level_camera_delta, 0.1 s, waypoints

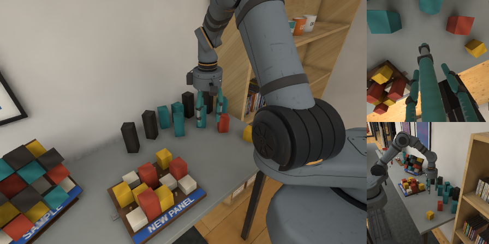R 68 422 622, 0 100 0, 65 1 76, 72. Base. Camera 557, -3 57 82, 100 5 0

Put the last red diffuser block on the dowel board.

R520501522501494499500 B500500500
